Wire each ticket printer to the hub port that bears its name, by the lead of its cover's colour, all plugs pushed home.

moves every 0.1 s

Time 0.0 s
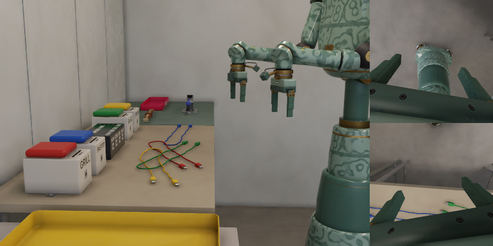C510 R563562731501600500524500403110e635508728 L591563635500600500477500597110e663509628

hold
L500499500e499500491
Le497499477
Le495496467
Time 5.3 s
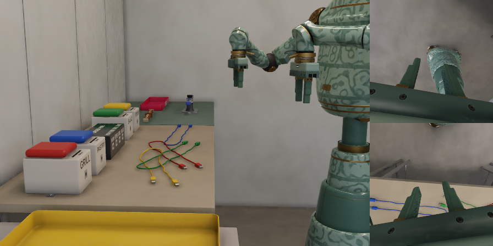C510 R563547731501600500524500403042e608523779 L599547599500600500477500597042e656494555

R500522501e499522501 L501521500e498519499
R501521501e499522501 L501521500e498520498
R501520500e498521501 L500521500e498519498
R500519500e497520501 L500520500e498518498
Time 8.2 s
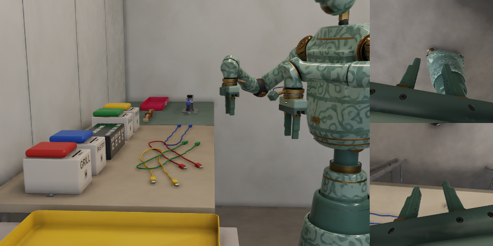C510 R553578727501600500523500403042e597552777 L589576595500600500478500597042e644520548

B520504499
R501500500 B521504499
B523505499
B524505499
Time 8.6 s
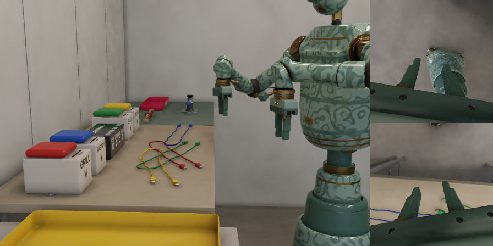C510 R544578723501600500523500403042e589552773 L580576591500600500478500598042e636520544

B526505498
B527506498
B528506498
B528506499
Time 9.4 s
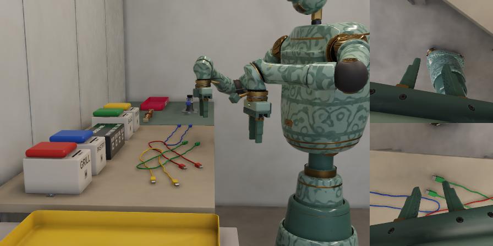C510 R522578714501600500522500402042e567552763 L556576582500600500479500598042e612520534

B531507498
B531506498
B531506498
B532506498
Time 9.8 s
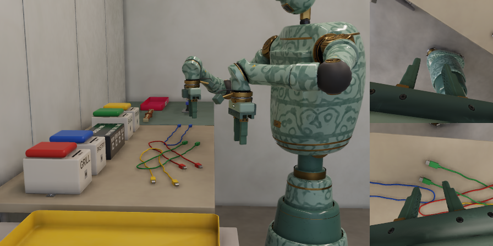C510 R509578709501600500521500402042e555552758 L543576577500600500480500598042e598520528

B532507499
B531507499
B530507498
B529506498
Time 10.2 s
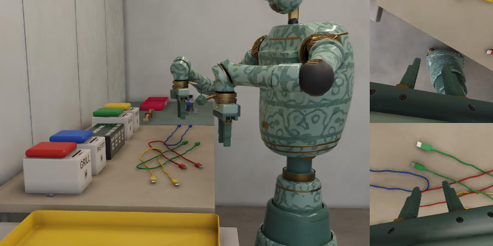C510 R497578703501600500521500402042e543552753 L530576571500600500480500598042e585520523

B529506498
B528506499
B528506499
B526505498
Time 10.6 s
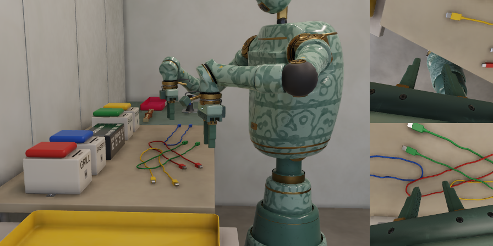C510 R486578699501600500520500402042e531552748 L518576566500600500481500598042e573520518

B525505498
B523505499
B522505499
B521504499
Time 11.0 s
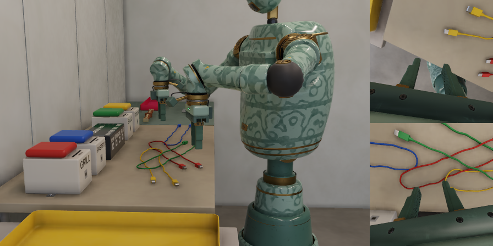C510 R478578696501600500520500402042e522552744 L510576563500600500481500598042e562520514

B519504499
B518504499
B516503499
B514503499
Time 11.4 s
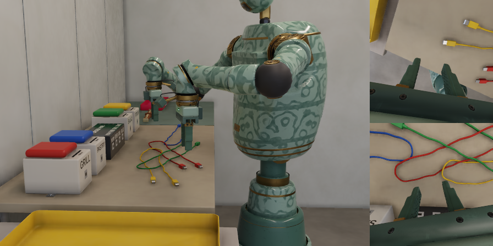C510 R470578693501600500520500402042e515552742 L501576560500600500481500598042e555520511

B512503499
B510502499
B508502500
B507501500
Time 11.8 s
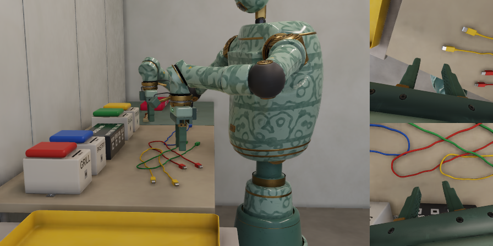C510 R466578691501600500520500402042e511552740 L498576559500600500481500598042e550520509

B505501500
hold
hold
hold
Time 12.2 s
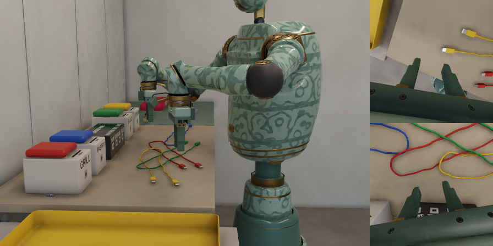C510 R465578691501600500520500402042e510552739 L497576558500600500481500598042e549520508

hold
R499500501501500501500
R498500503503500502500
R496500506504500504500
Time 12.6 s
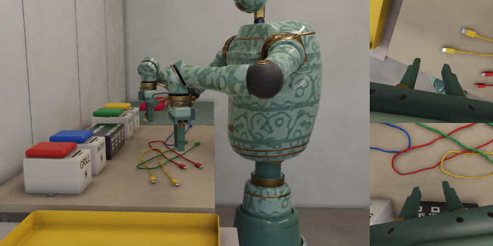C510 R465578692499600503520503402042e510552740 L497576558500600500481500598042e549520508

R494499509506501505500
R492499512509501507500
R490498514511501509500
R489496517512501510500
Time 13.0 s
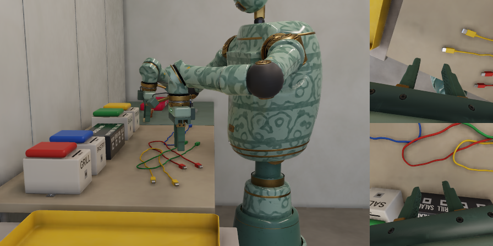C510 R461578698488598517517519403042e509550741 L497576558500600500481500598042e549520508

R488494519513501512500e500494506
R486492521515500514500
R485489523516500515500
R484485524517500517500
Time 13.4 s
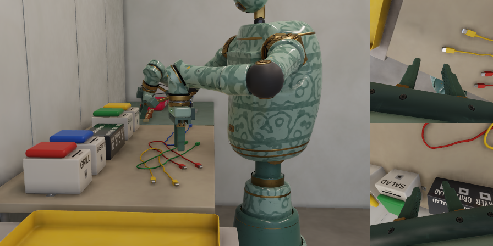C510 R455574707469587538510543410042e509546745 L497576558500600500481500598042e549520508

R484481524518500519500e500489509
R486476525519500520500e501488510
R487471524520499521500
R489467522520498523500
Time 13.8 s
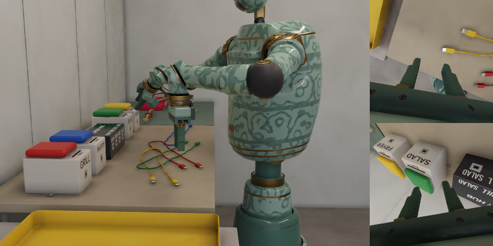C510 R448563718446559560494568427042e509540749 L497576558500600500481500598042e549520508

R492463519520497524500
R496460517520496525500
R500457513520495525500e506486513
R504454508521494524500e506485513
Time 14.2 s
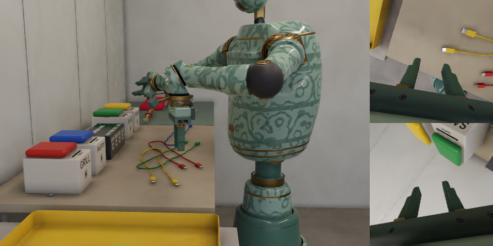C510 R447545724427516567470581449042e511534755 L497576558500600500481500598042e549520508

R507451502523493524500e506486511
R511449495527493523500e506490509
R517447488530494522500e505494506
R524446482532497523500e504496505
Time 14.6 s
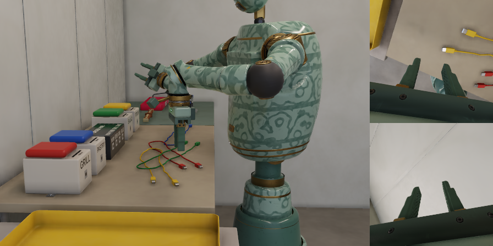C510 R453523720424465555447582479042e514529759 L497576558500600500481500598042e549520508

R532448477533500524500e503496504
R541452474533502525500e503496503
R550458472531504527500e503497503
R558465472527506531500e502498502
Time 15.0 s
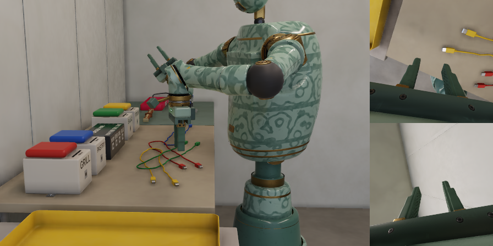C510 R472504709447420530420558515042e515527761 L497576558500600500481500598042e549520508

R562472474520505534500e500500500
R564480477514501537500e498501498
R564489480509496540500e495503496
R562499482506492541500e493505494
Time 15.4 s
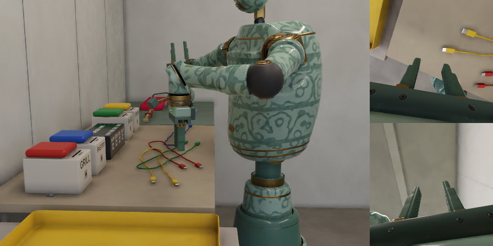C510 R499497699498401512402505520042e514527760 L497576558500600500481500598042e549520508

R560509485506490541500e492505492
R560517488506489542500e492503492
R558524491506487543500e491500493
R555530494507486545500e489495493
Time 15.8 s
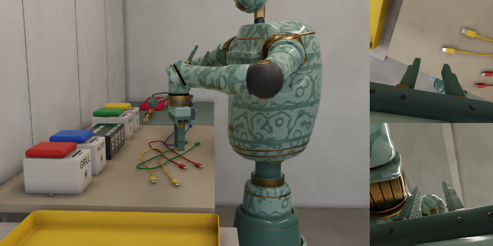C510 R524505694554416508416446500042e511528757 L497576558500600500481500598042e549520508

R551535499508485547500e489489495
R544540504509484548500e489484497
R534545508510485547500e489481497
R522548511511487547500e491479498
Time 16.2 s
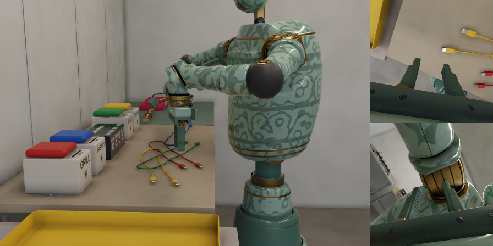C510 R540520696590459515463410478042e507522756 L497576558500600500481500598042e549520508

R510550513510489547500e494479500
R498549513509490544500e494480499
R489546513509492542500e495480498
R480542512508493541500e496481499
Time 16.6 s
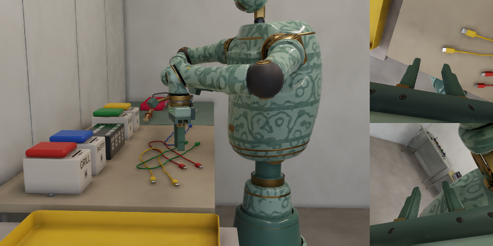C510 R539544703592525529535415461042e504514755 L497576558500600500481500598042e549520508

R473537511507494538500e497483500
R468531510506496536500e499484501
R465525509505497534500e500484501
R464519508505497531500
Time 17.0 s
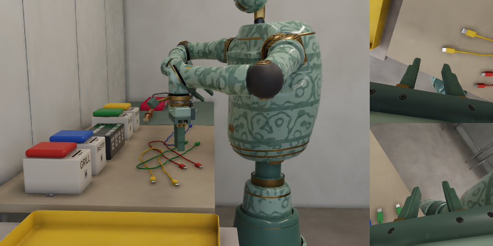C510 R527556707570561537571444457042e504507755 L497576558500600500481500598042e549520508

R465514507504497528500
R467509506503498525500
R469506505502499523500
R472503503502499519500
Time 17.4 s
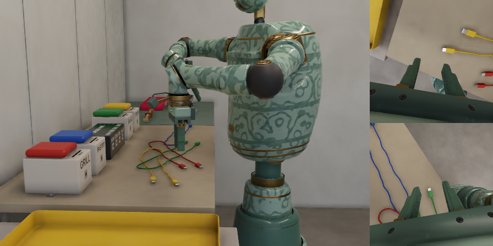C510 R512560710542580543587478457042e504502756 L497576558500600500481500598042e549520508

R476501502501499516500
R480499502501499514500
R485499502501499511500
R490499501501499507500
